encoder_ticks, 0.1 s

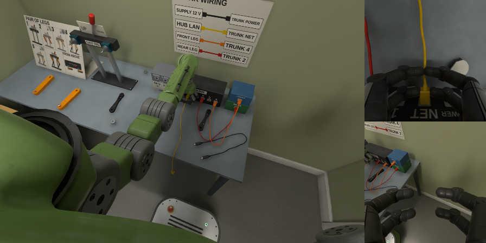R joints 55 -12 97 47 109 -141 93, 481 -427 1111, 68 35 -64, 46 -89 0, 32, tips 18 -24 131, 18 24 131, -18 24 131, -18 -24 131. L joints 1 38 25 30 37 -112 -55, 659 208 791, 1 0 -100, 0 100 0, 0, tips 18 5 131, 18 -9 130, -18 -14 130, -18 14 130. Torso joints 661. Base. Camera 100 23 1494, 50 19 -84, 35 -94 0
2669,1908,3147,2578,3285,439,3101,32,18,-24,131,18,24,131,-18,24,131,-18,-24,131,2061,2478,2330,2384,2465,775,1425,0,18,5,131,18,-9,130,-18,-14,130,-18,14,130,661,0,0,2048

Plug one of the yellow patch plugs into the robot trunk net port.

2669,1907,3148,2578,3286,439,3101,31,18,-24,131,18,24,131,-18,24,131,-18,-24,131,2061,2473,2334,2387,2466,772,1426,0,18,-12,117,18,16,110,-18,13,112,-18,-12,112,661,0,0,2048
